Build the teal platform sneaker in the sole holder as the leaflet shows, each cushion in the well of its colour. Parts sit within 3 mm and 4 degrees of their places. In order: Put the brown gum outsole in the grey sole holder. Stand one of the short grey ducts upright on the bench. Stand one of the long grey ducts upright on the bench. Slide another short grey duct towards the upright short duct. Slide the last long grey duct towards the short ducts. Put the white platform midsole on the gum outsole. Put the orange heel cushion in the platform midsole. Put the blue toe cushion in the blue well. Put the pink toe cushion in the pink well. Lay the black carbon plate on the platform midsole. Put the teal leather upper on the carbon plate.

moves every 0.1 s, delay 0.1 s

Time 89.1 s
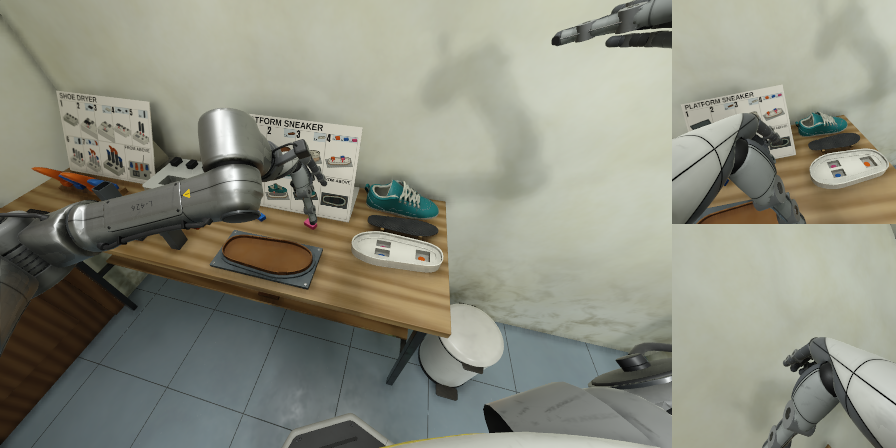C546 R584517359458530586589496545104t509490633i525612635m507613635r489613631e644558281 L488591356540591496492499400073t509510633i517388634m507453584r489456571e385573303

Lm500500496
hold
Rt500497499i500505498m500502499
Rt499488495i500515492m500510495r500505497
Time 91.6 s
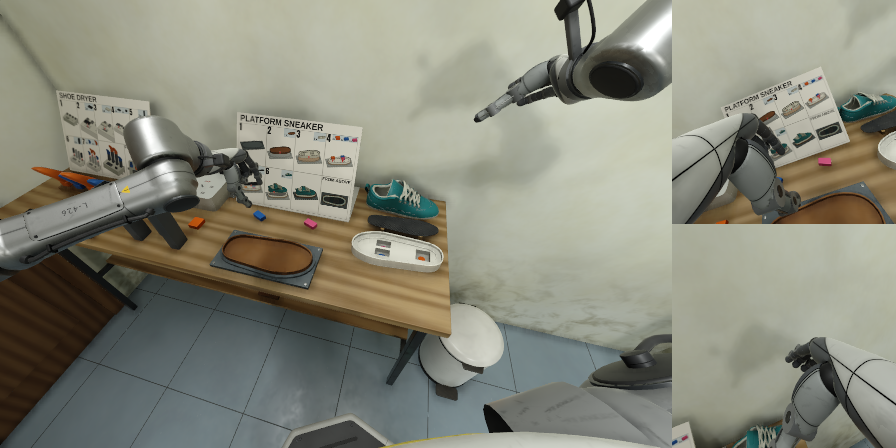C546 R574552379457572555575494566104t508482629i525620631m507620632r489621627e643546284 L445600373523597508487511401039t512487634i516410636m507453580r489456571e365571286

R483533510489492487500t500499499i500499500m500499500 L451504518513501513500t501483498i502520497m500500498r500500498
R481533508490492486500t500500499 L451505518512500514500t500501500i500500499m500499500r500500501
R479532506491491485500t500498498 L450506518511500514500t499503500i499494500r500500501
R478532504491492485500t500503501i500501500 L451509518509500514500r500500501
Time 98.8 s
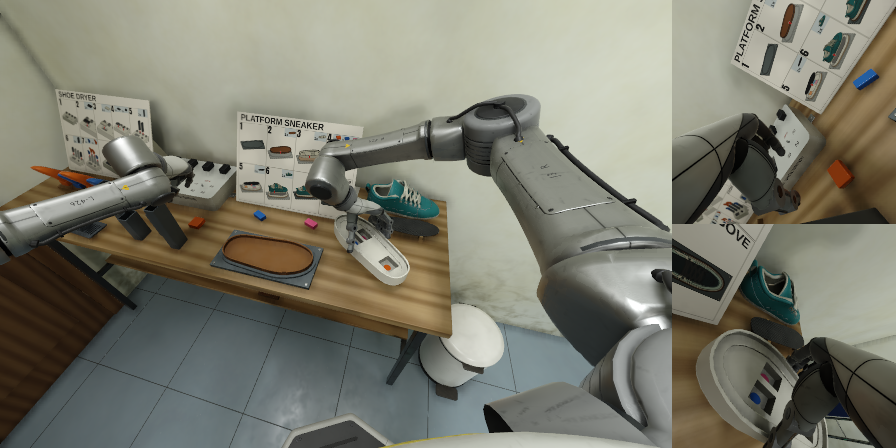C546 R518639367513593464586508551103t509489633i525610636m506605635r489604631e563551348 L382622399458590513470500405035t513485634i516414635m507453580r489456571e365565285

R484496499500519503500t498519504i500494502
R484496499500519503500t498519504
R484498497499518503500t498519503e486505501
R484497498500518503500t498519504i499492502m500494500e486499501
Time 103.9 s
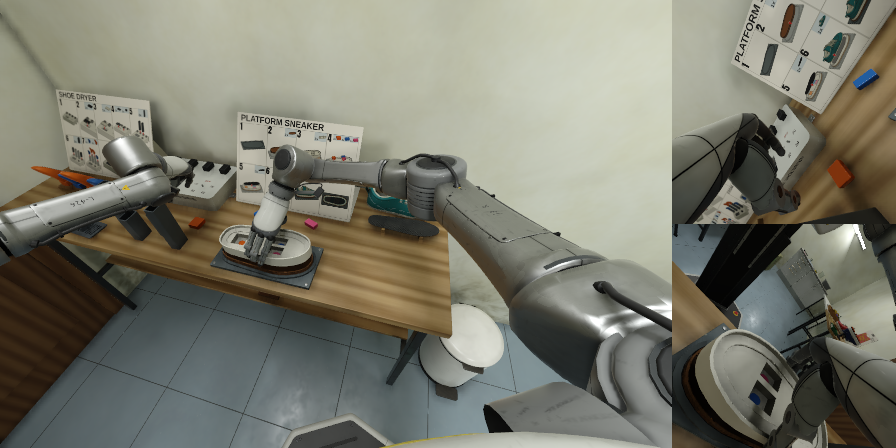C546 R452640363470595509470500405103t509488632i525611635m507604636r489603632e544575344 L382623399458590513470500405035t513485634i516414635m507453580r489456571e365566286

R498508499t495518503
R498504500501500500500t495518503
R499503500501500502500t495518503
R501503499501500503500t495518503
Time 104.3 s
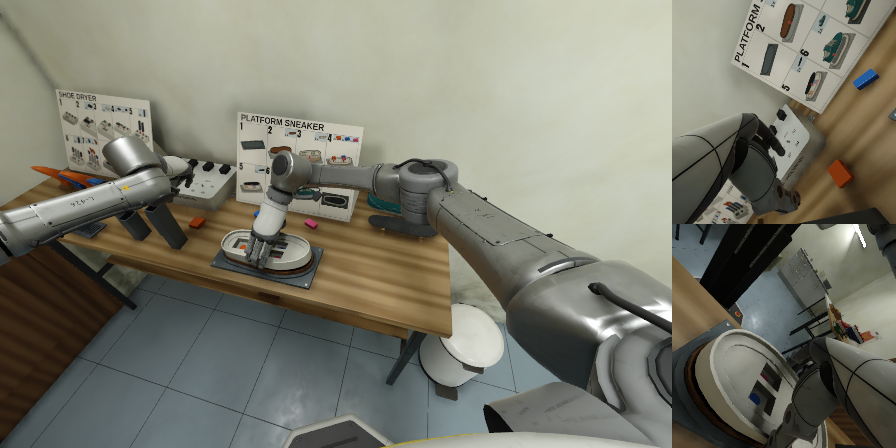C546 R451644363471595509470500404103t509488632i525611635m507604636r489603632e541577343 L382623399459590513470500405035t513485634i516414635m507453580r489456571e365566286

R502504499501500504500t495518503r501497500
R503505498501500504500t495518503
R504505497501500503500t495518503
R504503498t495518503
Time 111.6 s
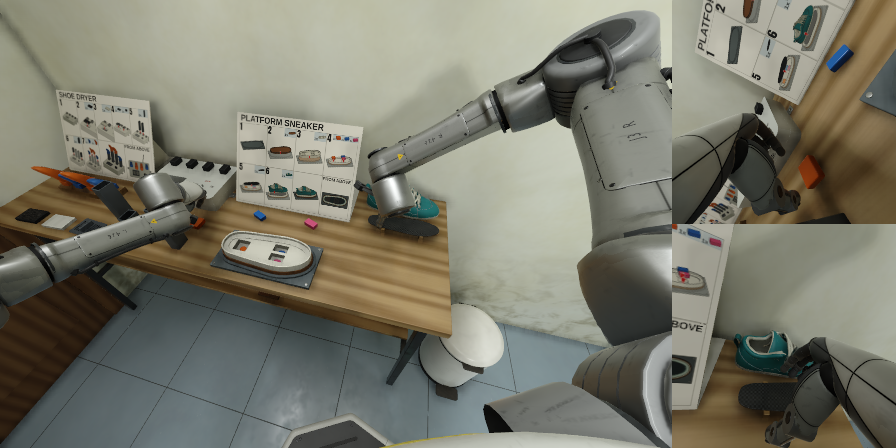C546 R538637390487597521559491580077t511504634i525598635m507598635r489598631e587527339 L383643398454588514470500405035t513485634i516414635m507453580r489456571e369579286

R520506506495482497500
R518505506495483497500
R516505506495485497500
R514505505495487496500e510503496
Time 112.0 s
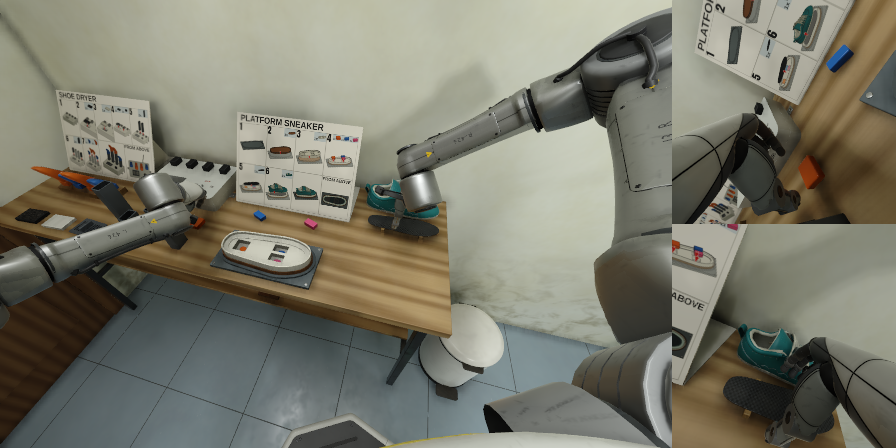C546 R545639392487599511539495592077t511504634i525598635m507598635r489598631e593526337 L383643398454588514470500405035t513485634i516414635m507453580r489456571e369579286

R511503504496489497500e509505497
R509503502497492498500
R505501501498495499500
hold
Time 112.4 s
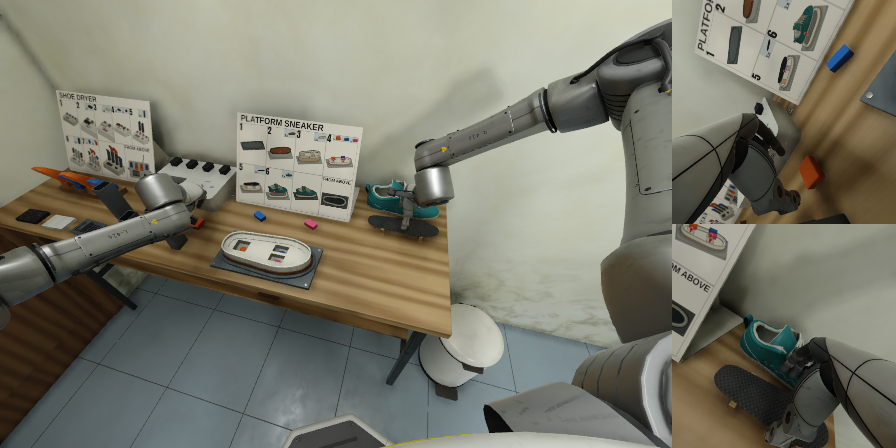C546 R551642394491600502522500598077t511504634i525598635m507598635r489598631e596526335 L383643398454587514470500405035t513485634i516414635m507453580r489456571e369579286

R500499499
hold
hold
hold
hold
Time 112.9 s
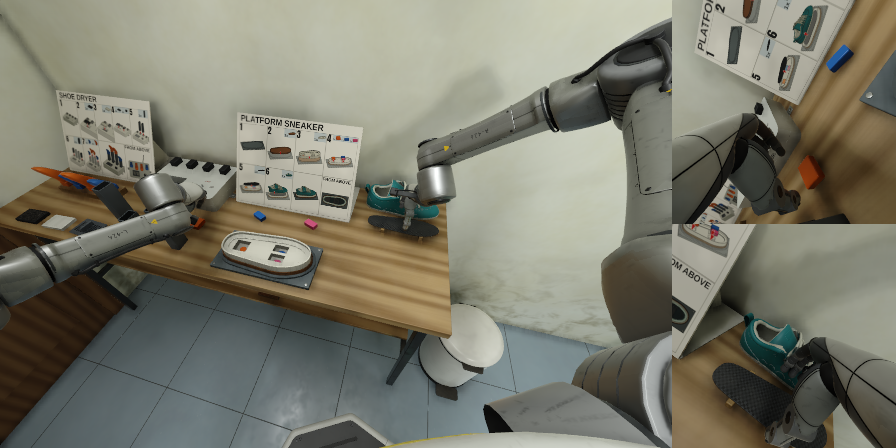C546 R551642394491600502521500598077t511504634i525598635m507598635r489598631e597526335 L383643398454588514470500405035t513485634i516414635m507453580r489456571e369579286

R499500498
hold
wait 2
L500506499501500500500
L500514499502500500500
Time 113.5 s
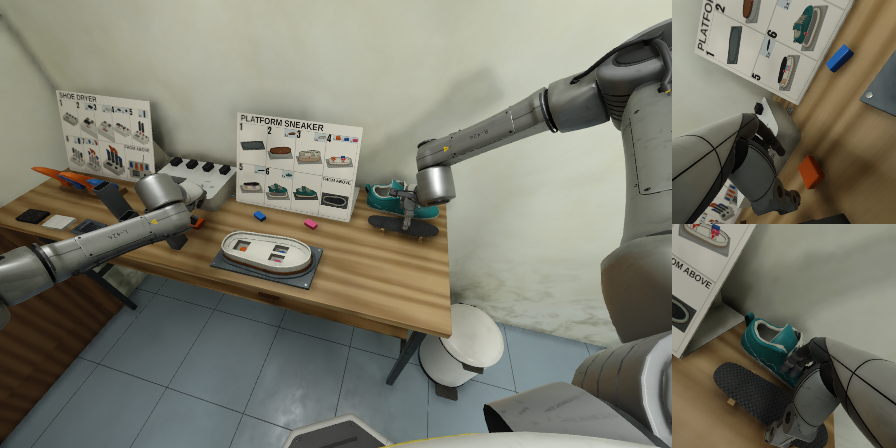C546 R551643394491600502521500598077t511504634i525598635m507598635r489598631e596526335 L383643398454587514470500405035t513485634i516414635m507453580r489456571e370580286

L500518498
L500517499
L500514499e506507502
R500499499 L500510498501500500500
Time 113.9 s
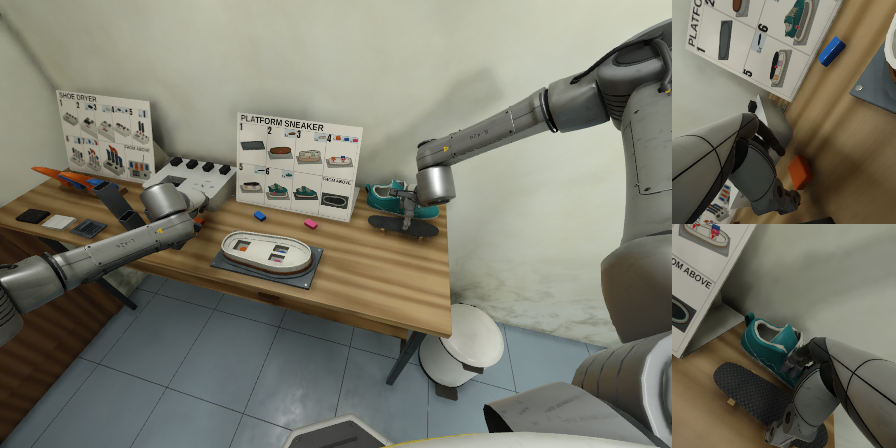C546 R551643394491600502521500598077t511504634i525598635m507598635r489598631e597526335 L383651398454587515470501405035t513485634i516414635m507453580r489456571e372585285

L500504499
hold
hold
hold
Lt500497500i500503500
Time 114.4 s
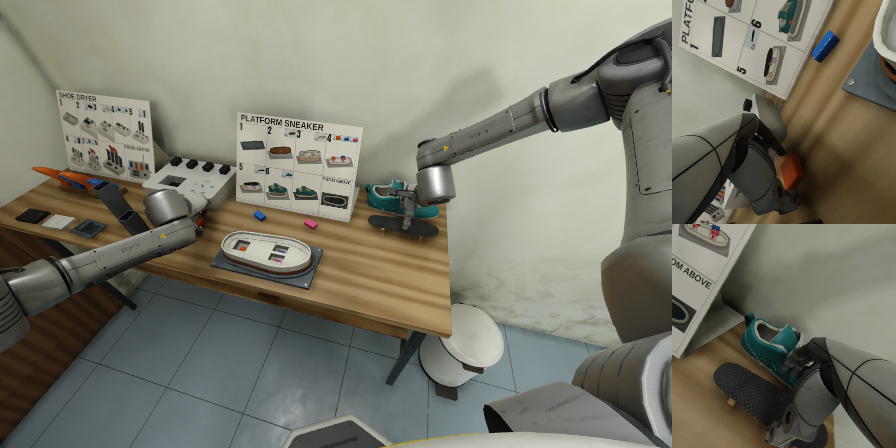C546 R551642394491600502521500598077t511504634i525598635m507598635r489598631e596526335 L383653398454587516470502405035t513485634i516414635m507453580r489456571e372586285

Lt500496500i500505500
hold
Lt500497500i500505500
Lt500497500i500505500
hold
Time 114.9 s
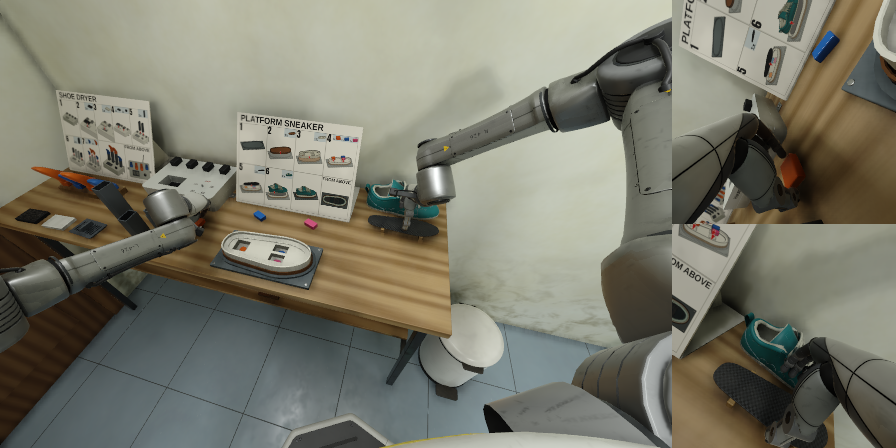C546 R551642394491600502521500598077t511504634i525598635m507598635r489598631e596526335 L383653398454587516470502405029t513481634i516419635m507453580r489456571e372586285

Lt500497500i500505500
Lt501496500i500505500
hold
Lt500499500i500501500
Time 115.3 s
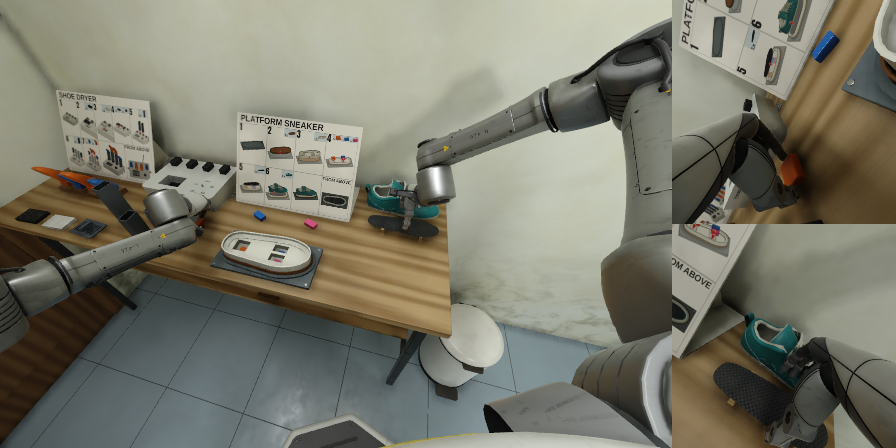C546 R551642394491600502521500598077t511504634i525598635m507598635r489598631e596526335 L383653398454587516470502405023t514478634i516424636m507453580r489456571e372586285

Lt500495499i501506499m500500499r500500499
Lt500490498i501511498m500500496r500500497
Lt501487497i502513497
Lt500488498i501512497m500500497r500500497
L501494498500501500500t501486498i502513497m500500497r500500497
L502485498t501487498i501513497m500500497r500500497
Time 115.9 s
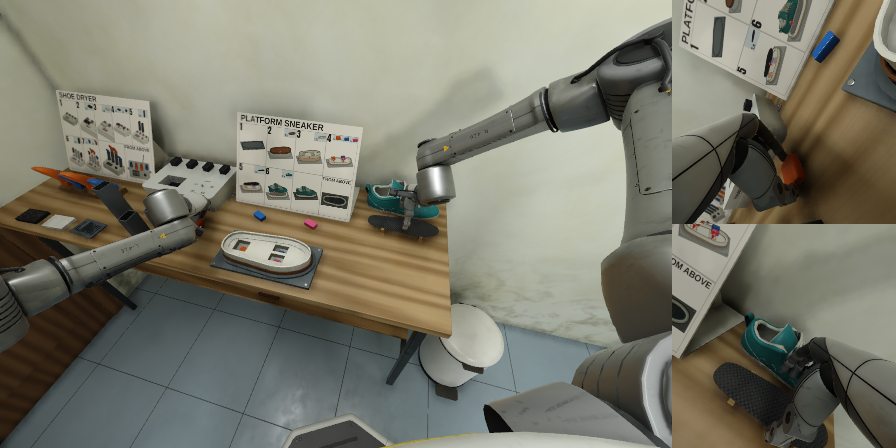C546 R551642394491600502521500598077t511504634i525598635m507598635r489598631e596526335 L383653398454587516470502405021t514476634i517425635m507453576r489456568e372585285

L509476496500504500500t501486497m500500497r500500497
L519470492500510500500t501486497m500500497r500499497
L527469488500515500500t501486497m500500497r500499497
L532470486500517500500t501487497m500500497r500499497
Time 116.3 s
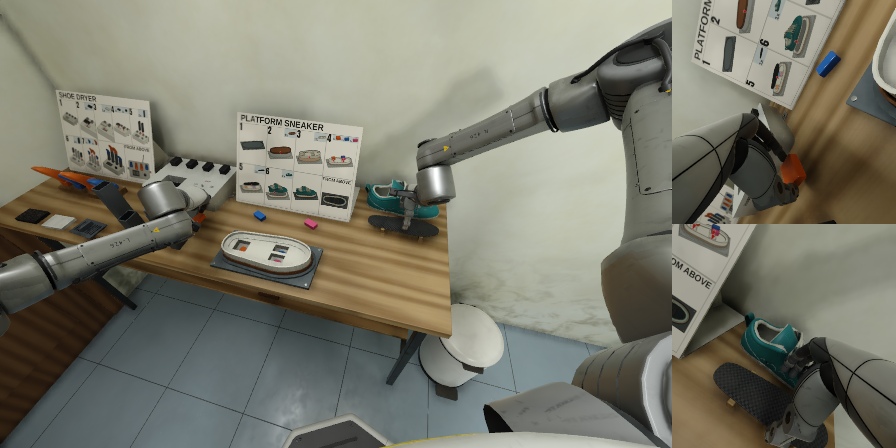C546 R551642394491600502521500598077t511504634i525598635m507598635r489598631e597526335 L389643397456587521460502408021t514476634i516426635m507453572r489456564e366578283

L534472486499518500500t501487497m500500497e491474500
L535472487499519500500t501487497m500499498r500499498
L535472487499519499500t501487497m500499498
L535472486499519499500t501487497r500498499
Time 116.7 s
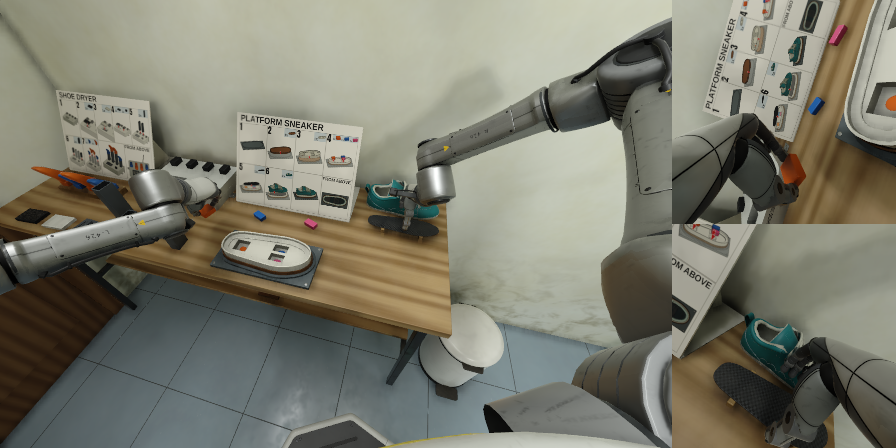C546 R551642394491600502521500598077t511504634i525598635m507598635r489598631e596526335 L402632392461587531440502420021t514476634i516426635m507452569r489455561e363570282

L533472486500519499500t501487497
L530475486500519499500t501487497
L525480486499519500500t501487497
L521483486499519500500t501487498
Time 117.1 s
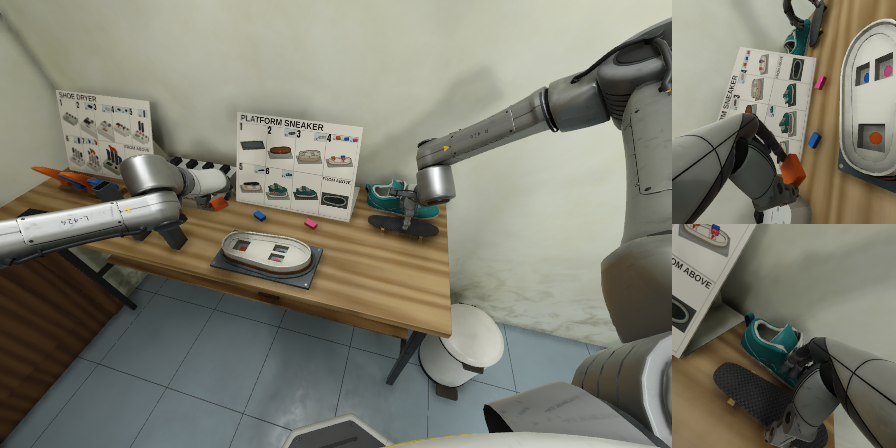C546 R551642394491600502521500598077t511504634i525598635m507598635r489598631e596526335 L418620387473587542418502442022t514476634i516426635m507452567r489453560e360556282

L516487486499519499500t501487498
L513491486499519499500t501487498
L509494486499519500500t501486497e505464505
L506495486499519500500t501486497e506466505
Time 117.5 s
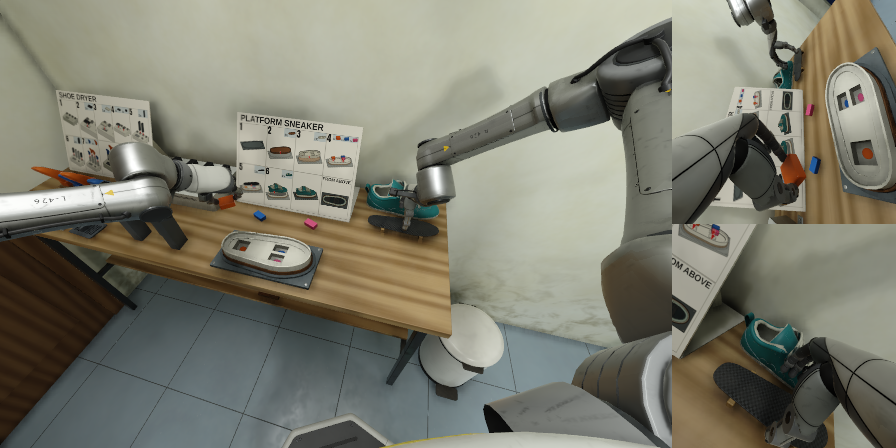C546 R551642394491600502521500598077t511504634i525598635m507598635r489598631e596526335 L424615382484587547407502464022t514476634i516426635m507452567r489453560e360547281

L503497486499518500500t501486497e505478504
L503499486499518500500t501487497e502495502
L503503486499519500500t501487497e499511500
L503507485499519499500t500487497e498521500
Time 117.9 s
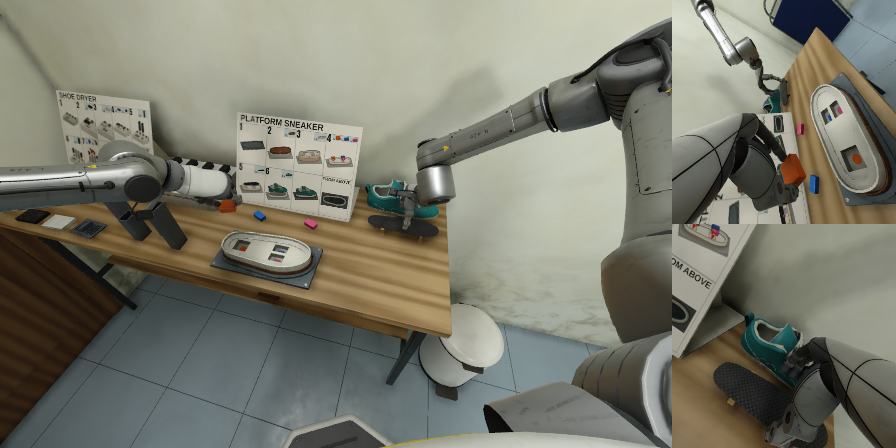C546 R551642394491600502521500598077t511504634i525598635m507598635r489598631e596526335 L426614377496587549400501491021t514476634i516426635m507452567r489453560e360538282

L503516486499519499500t500486497
L502527486499518500500t500486497
L501535488499513500500t500486497
L500536493500507500500t500487497
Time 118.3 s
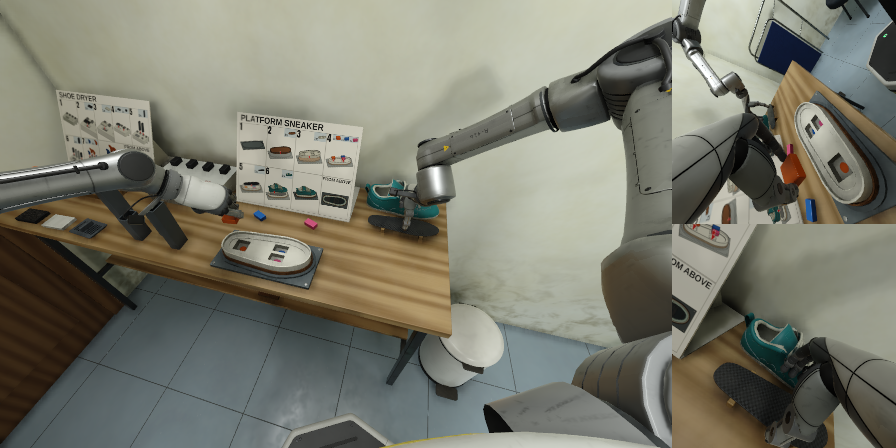C546 R551642394491600502521500598077t511504634i525598635m507598635r489598631e596526335 L428621371510587548402501518022t514476634i516426635m507452567r489453560e360548281

L500531496500503500500t500487497e505521505
L499524497500502500500t500486497e505515505
L500514497t500486497
L500505498t500486497
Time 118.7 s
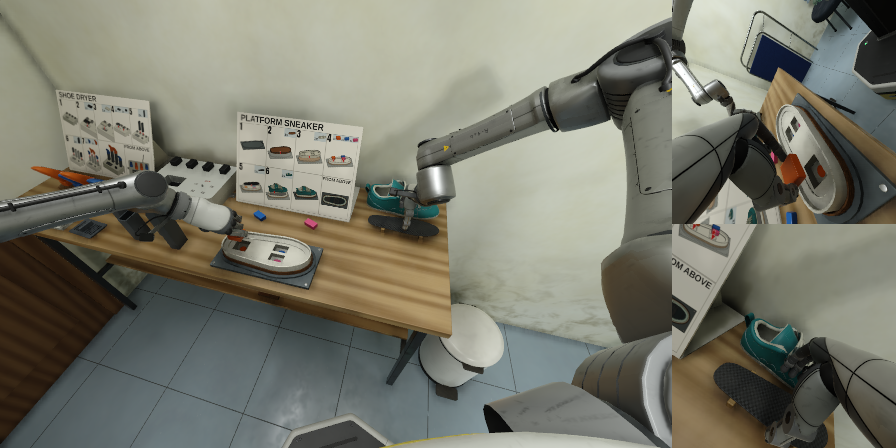C546 R551642394491600502521500598077t511504634i525598635m507598635r489598631e597526335 L428635369514587547403502526022t514476634i516426635m507452567r489453560e361557282

Lt500487497
Lt500487498
L500499499t500487498
L500504499t500486497
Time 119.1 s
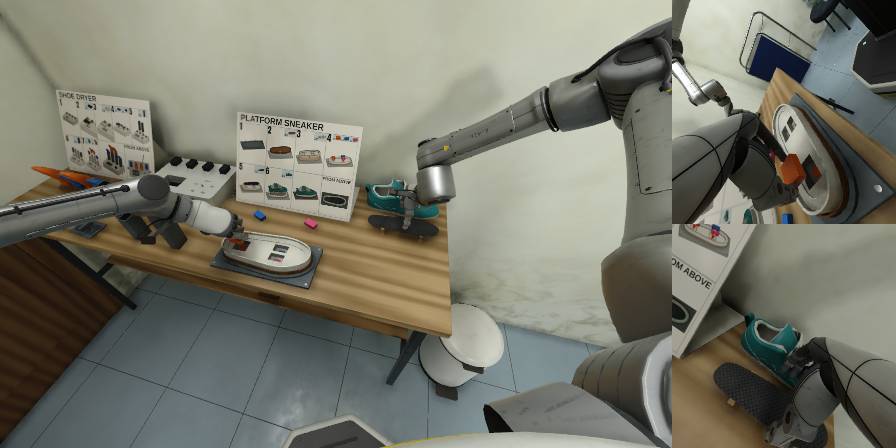C546 R551642394491600502521500598077t511504634i525598635m507598635r489598631e596526335 L428637369514587547403502526022t514477634i516426635m507452567r489453560e361558282

L500511498500499500500t500486497
L501515498t500486497
L501514498t500487497
L500511499t500487497
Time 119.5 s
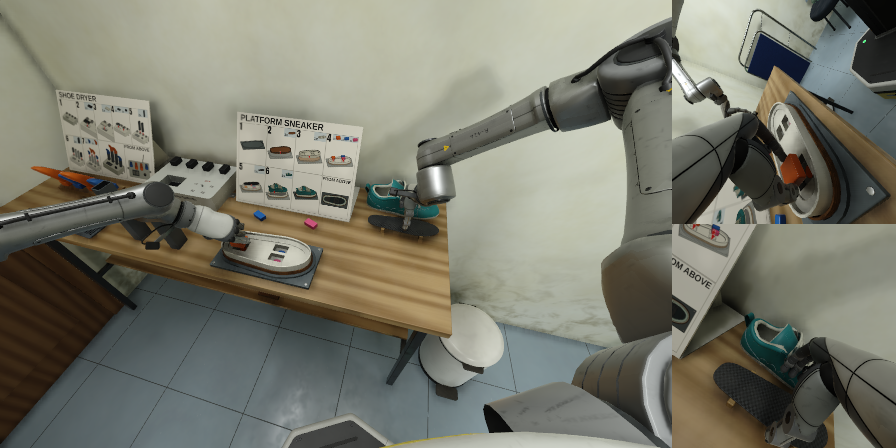C546 R551642394491600502521500598077t511504634i525598635m507598635r489598631e597526335 L429642368514587547403502525022t514476634i516426635m507452567r489453560e362562283

L500508499t500486497
L500504499t500486497
L499501499t500487497
Lt500487497
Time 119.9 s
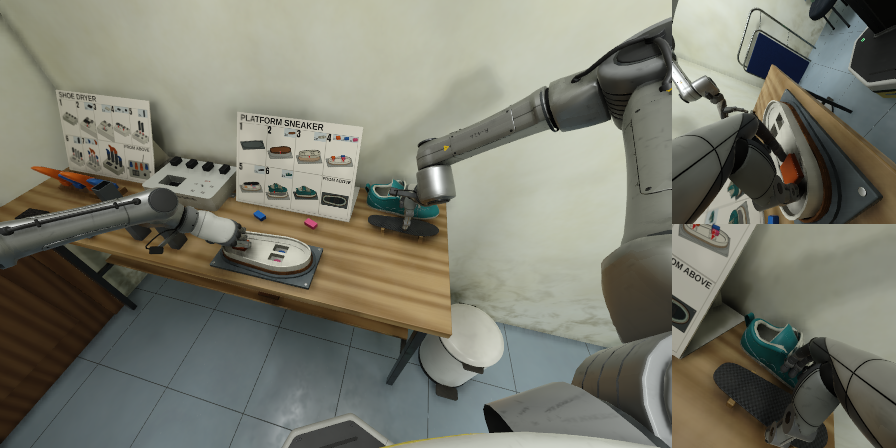C546 R551642394491600502521500598077t511504634i525598635m507598635r489598631e596526335 L428645369514587547403502525021t514476634i516426635m507452567r489453560e362564283

Lt500487497
Lt500487497
Lt500487497
Lt500487498
Lt500493499i501507499
Lt500499500i500501500
Lt500501500i500499500
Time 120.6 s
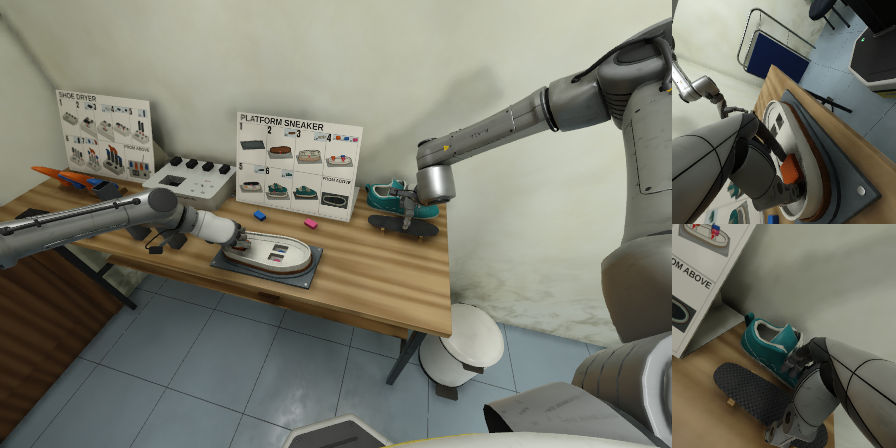C546 R551642394491600502521500598077t511504634i525598635m507598635r489598631e596526335 L428645369514587547403502525022t514477634i516425636m507452567r489453560e362564283

hold
Lt500501500i500499500
Lt500501500
Lt499505500i500494500m500501502r500501502
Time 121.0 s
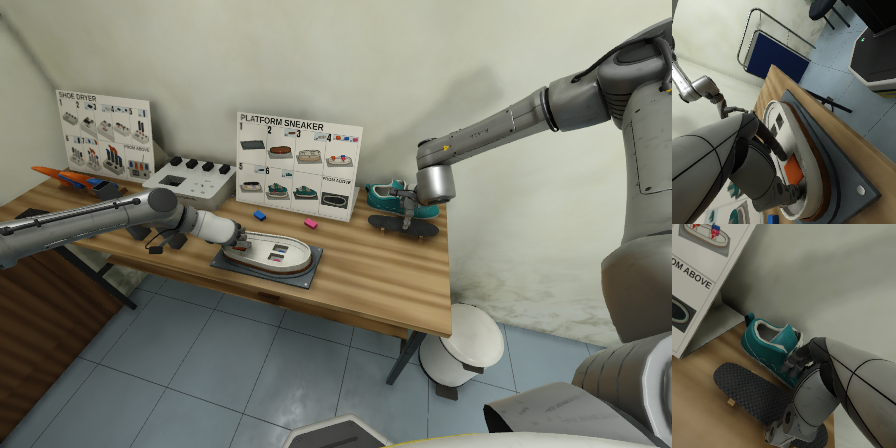C546 R551642394491600502521500598077t511504634i525598635m507598635r489598631e596526335 L428645369514587547403502525024t514478634i516424636m507452567r489453560e362564283

Lt499503500m500501506r500502505
Lm500501509r500501506
Lm500501508r500501506
L500496499m500500506r500501505
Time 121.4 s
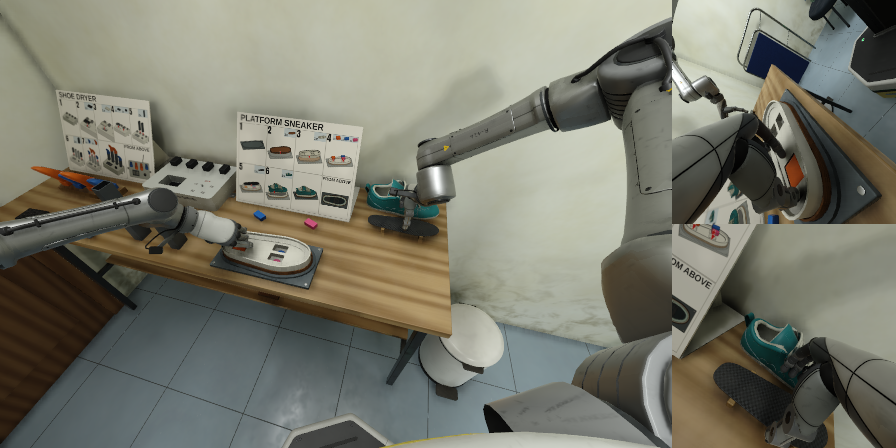C546 R551642394491600502521500598077t511504634i525598635m507598635r489598631e596526335 L428645369514587547403502525029t513481634i516418635m507453575r489455566e362564283

L500489499m500500504r500502504
L500481499r500501503e499488501
L500474499e498485500
L500473499r500500501e499485501
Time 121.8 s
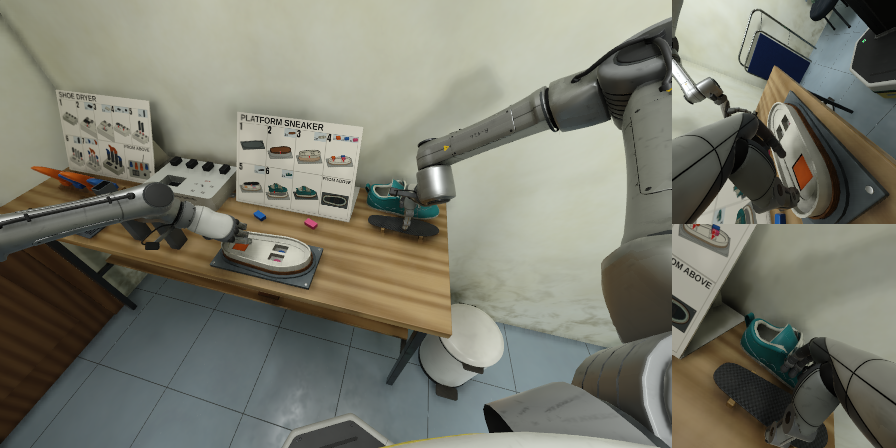C546 R551642394491600502521500598077t511504634i525598635m507598635r489598631e597526335 L428639369514587547403502525030t513481634i516418635m507453580r489456571e361561282

L500477499
L500485499
L500493499
hold
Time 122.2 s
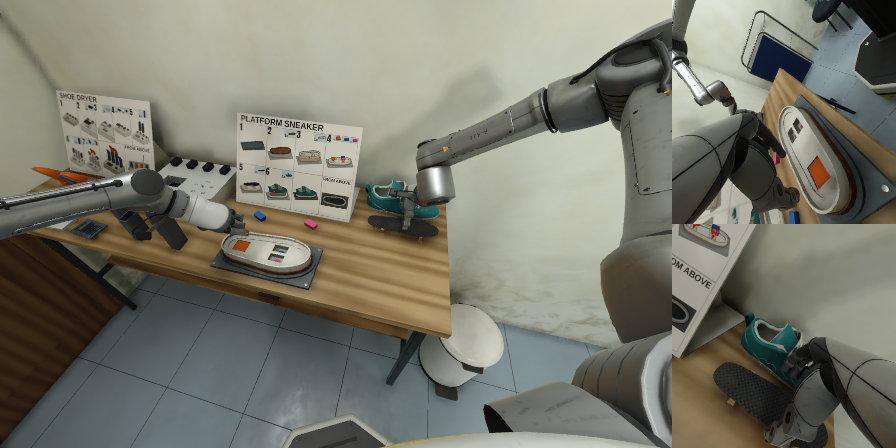C546 R551643394491600502521500598077t511504634i525598635m507598635r489598631e596526335 L428632369514587547403502525030t513481634i516418635m507453580r489456571e360556282

hold
L501499498
hold
hold
L500499501499497500500t499503500i500496500
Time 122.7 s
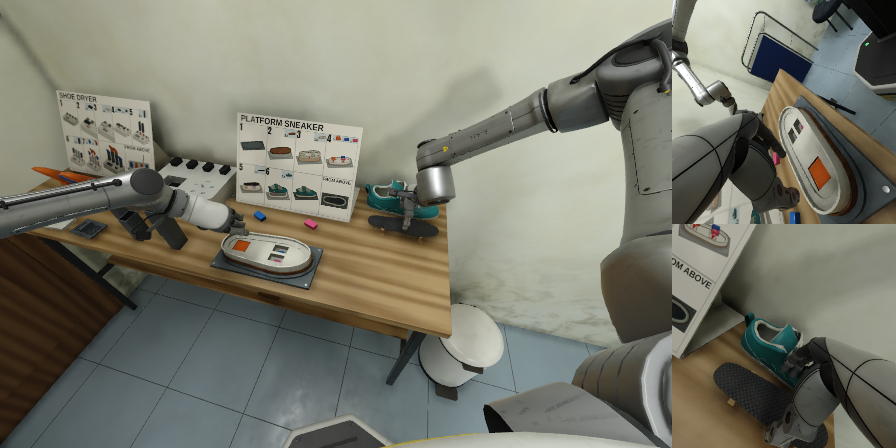C546 R551643394491600502521500598077t511504634i525598635m507598635r489598631e596526335 L428632368514587547403502525030t513481634i516418635m507453580r489456571e360555281

L501499503498493501500t499504500i500495500
L502500505496489501500
L502500506495486501500
L502499507494484500500
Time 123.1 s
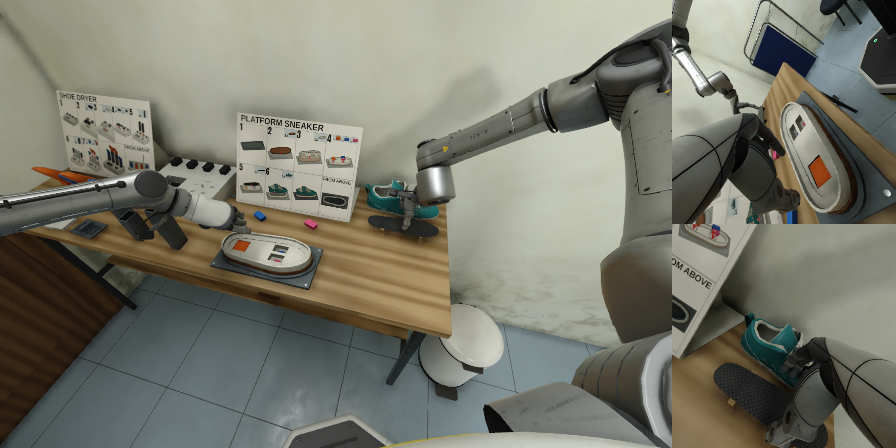C546 R551643394491600502521500598077t511504634i525598635m507598635r489598631e596526335 L428632370509589545401502516035t513485634i516413635m507453580r489456571e361553283

L503499508494483500500e511483514
L502499508494483500500
L502498508494483500500
L502499508494482499500
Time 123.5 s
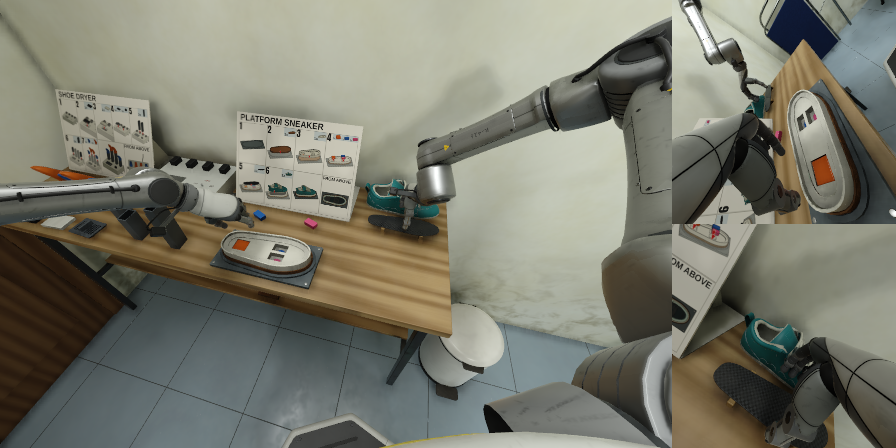C546 R551642394491600502521500598077t511504634i525598635m507598635r489598631e597525335 L429631374497593536401502488036t513485634i516413635m507453580r489456571e366543289

L502500509494482499500
L501500509494482499500
L501499508494483498500e515488514
L501499508495483497500e512493511
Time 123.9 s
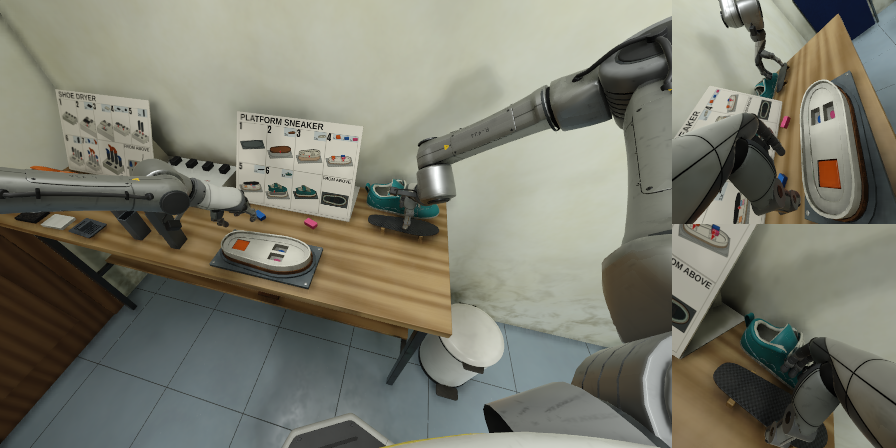C546 R551642394491600502521500598077t511504634i525598635m507598635r489598631e597526335 L429632377491596526406501465036t513485634i516413635m507453580r489456571e370537293

L502499508495482497500e507502507
L501500508495482497500
L501500509495482496500
L500500508496482496500
